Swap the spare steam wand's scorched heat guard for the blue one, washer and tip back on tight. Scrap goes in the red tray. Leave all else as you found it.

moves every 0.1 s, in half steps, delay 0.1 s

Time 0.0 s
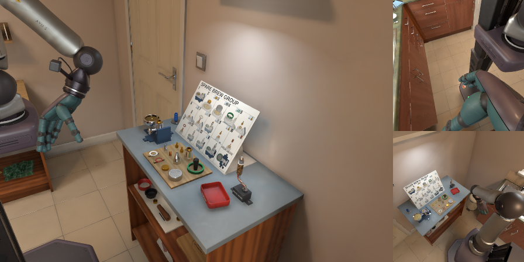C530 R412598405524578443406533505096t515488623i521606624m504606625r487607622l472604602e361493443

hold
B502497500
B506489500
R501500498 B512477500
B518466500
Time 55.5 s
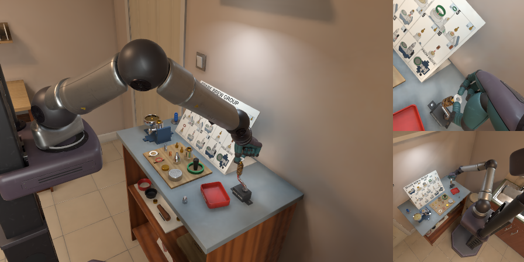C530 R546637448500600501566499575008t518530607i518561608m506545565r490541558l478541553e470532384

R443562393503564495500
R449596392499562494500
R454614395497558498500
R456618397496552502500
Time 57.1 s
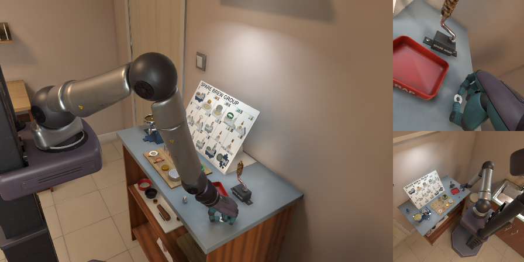C530 R530677413499600500598500520008t518530607i518561608m506545565r490541558l478541553e478543387

Rt500498500i500502500
Rt500495501i500505500
Rt499492501i499510499m500499502r500500502l500500502
Rt499495500m500499505r500500503
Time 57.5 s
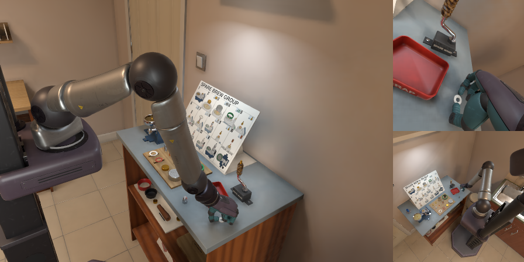C530 R530677413499600500598500520015t518525608i518566608m506544565r490541558l478541553e478543387

Rt499498499i499505500m500499507r500500504l501497503
Ri500501500m500500506r500500504l501498503
R498480499t500501499m500500504l501499504
R498448499r500500502
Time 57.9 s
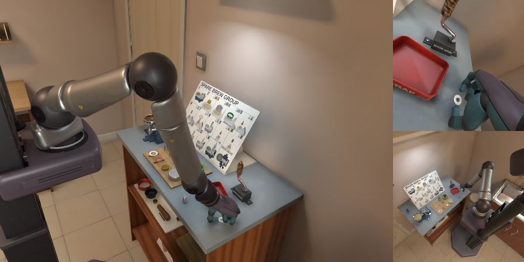C530 R530676413499600500598501520019t517523607i517570608m506544573r490541563l479539557e478542387

R497436501m500500502r500500502l500500502
R497452501
Rl500500501
Rr500499501
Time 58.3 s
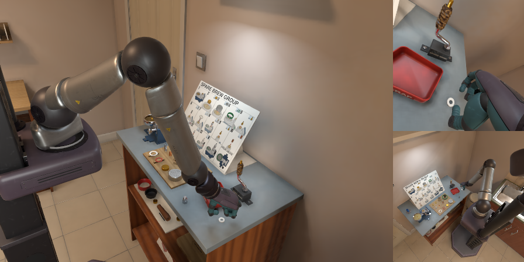C530 R530668413500600500598500520018t517524606i517570608m506543574r490541565l478539559e474535388

hold
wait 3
R497498501t500498504i499503506m500500504
Rt501489513i500514515m499505522
Rt502476518i503527517m498529544
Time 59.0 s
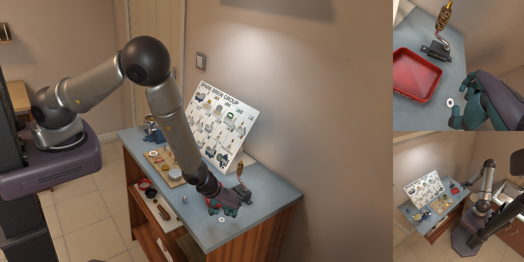C530 R530668413499600500598500520023t517521611i516575615m507543581r490540566l478539560e474535388

Rt498468512i506529510m498554545
Rt499475505i506520502m499552529
Rt497487500i505509499m503538508
Rt499495499m502517500
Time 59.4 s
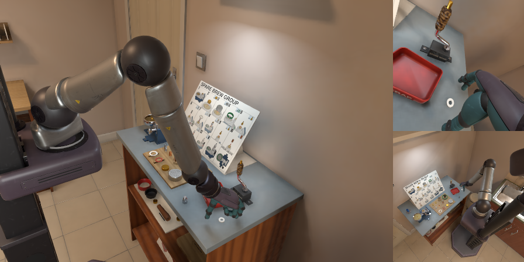C530 R530668414499600500598500520096t516489623i523605625m505598626r490540566l478539560e474535388

hold
hold
R502468511520520494500t499508501i500492501m500495499
R508440524544540488500t499512501i500484501m500489499
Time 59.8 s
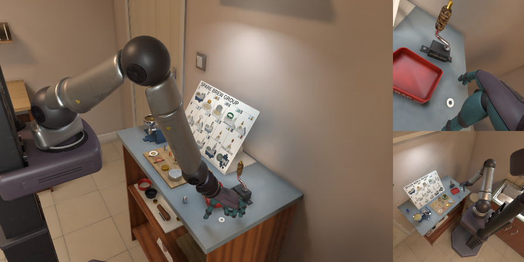C530 R531667414500600503598500518096t515489624i524604625m506605626r490540566l478539560e474535387

R512424539560556485500t500513501m500489500
R516428551568560485500t500512500i500488500m500487500
R521440566568562485500t500512500i500488500m500487500
R524450576568562485500t500513500i500487500m500488500
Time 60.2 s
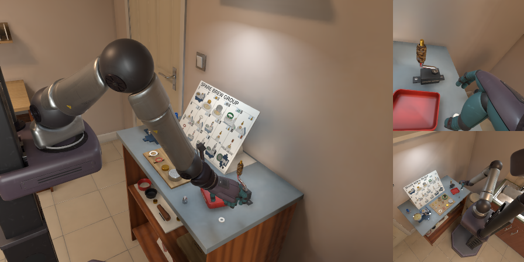C530 R534655423515592536598491482067t515506624i524586625m506589625r490540566l478539560e467536374

R522452579566562483500t500513500i500488500m500488500
R519450577565560481500t500511500i500495500m500488500e513576463
R517448573560558477500t500508500i500495500m500495500e520580473
R515452565552554479500t500502500m500495500e528582487
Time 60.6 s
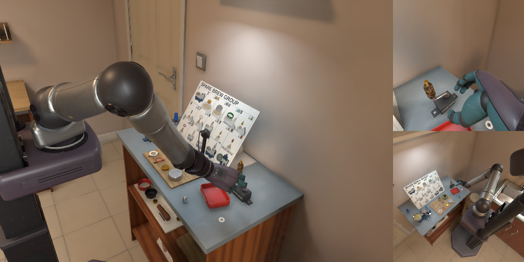C530 R539646437540571558584495446041t515519624i524575625m506575625r490540566l478539560e469547369

R518474557537540484500t500498500i500499500m501500500
R525498550521524490500t500503499i499498499m500496499r500500499l501500499
R531520544t500499500i499500500m501500500r500500501l501500500
R531528537t500505500i500498500m500498500r500500499l500500499
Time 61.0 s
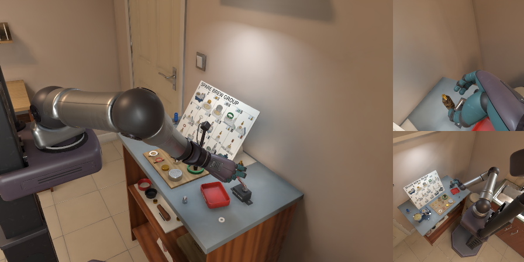C530 R544644447556558560573500432037t515521624i523572625m506573625r490540565l479539559e475558371

R521522526i500497501m500497501r500500501l500500501
Rt500505500i500496500m500496500
Rt500504500i500495500m500495500
Rt500504500i500494500m500495500
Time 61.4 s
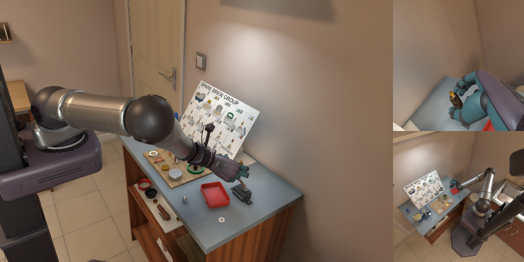C530 R547647450556558560573500431029t515525624i523569625m506569625r490540566l479539560e478561374

Rt500504500m500495500
Rt500504500i500495500m500495500
Rt500504500i500494500m500495500
Rt500504500i500494500m500495500
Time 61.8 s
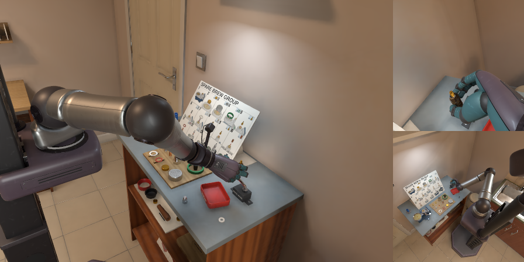C530 R547647450556558560573500432019t515529624i524562626m506563625r490540566l479539560e478561374

Rt500502500i500494500m500495500
Rt500503499i500498499m500499499r500500499l500500499
Rt501508497i499497498m500498498r500500497l500500498
R497500501t501510497i499497498m500497498l501500497
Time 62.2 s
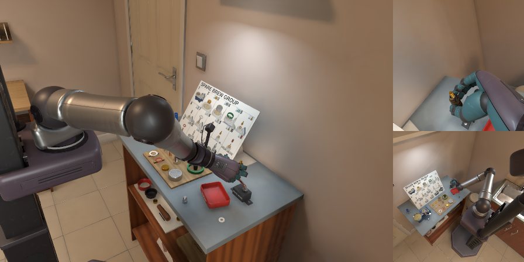C530 R547647450556558560573500432017t515530624i524561626m507562625r490540565l478539559e478561374

Ri499495499m500496499r500500497
Rr500500497l501501497
Ri499494498r500500497
Rr500500497l501500498
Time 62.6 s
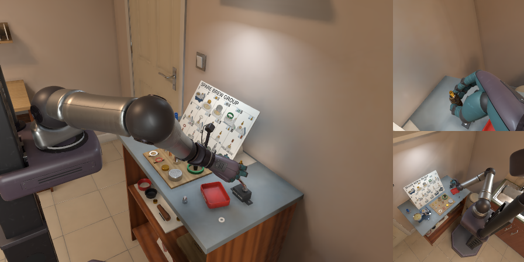C530 R547647450556558560573500432016t515531624i524560626m507562625r490540562l479540556e478561374

Rm499496498r500500497l500500498
hold
R497490501r500501497l500500498
R497476501
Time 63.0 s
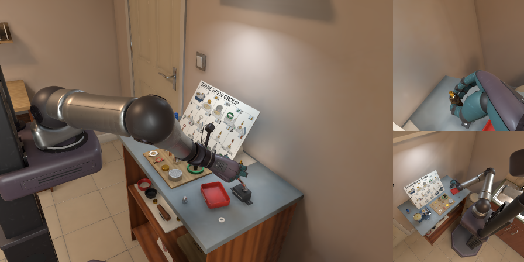C530 R547647450556558560573500432015t515531624i524560625m506561625r490540559l479540553e478561374

R497454501l500501498
R497436501
R497424501r500501499e476438496
R497414501
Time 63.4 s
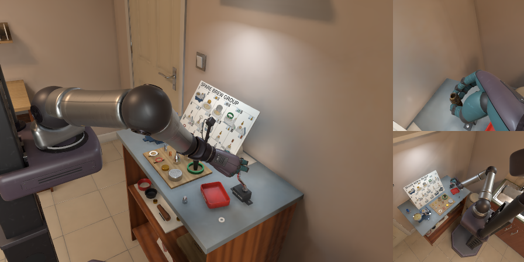C530 R547638450556558560573500431015t515531624i523560625m506561625r490541557l478541552e475553374

R485422490496494507500
R463444473488486518500r499501499l500501499
R444488454476476532500
R435542438463470545500
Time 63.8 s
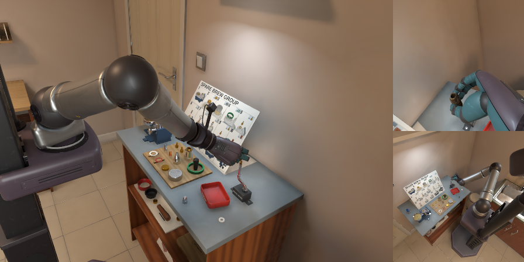C530 R542628446547566559577502436015t515531624i523560625m506561625r490542556l478542551e467537374

R434584437450466546500
R431606445439468539500e518456579
R439608462442474526500e542496571
R452604478457484515500
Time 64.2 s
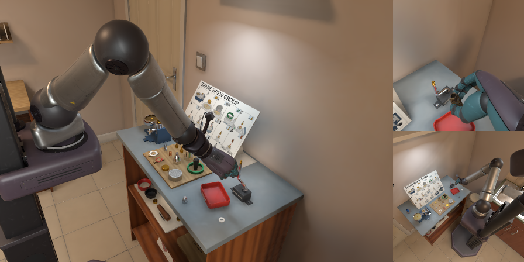C530 R530645436520589540587503450015t515531624i523560625m506561625r490542556l478542551e467528384

R471582490474492507500
hold
R493518500
hold
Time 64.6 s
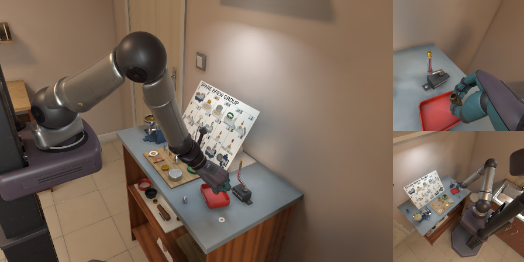C530 R526656434516594531588500453015t515531624i523560625m506561625r490542556l478542551e473533387

hold
hold
R492506516
R485514531
